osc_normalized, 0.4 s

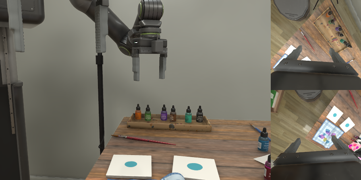R 596 70 281, 0 0 -100, 0 100 0, 110. L 374 408 198, 0 0 -100, -4 100 0, 98. Camera 932 -27 263, -82 55 -15, 56 83 0

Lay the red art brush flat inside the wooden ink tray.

[0.000, -0.002, 0.000, 0.000, 0.000, 0.000, -1.00, 0.095, -0.144, -0.369, -0.002, -0.005, 0.394, 0.42]
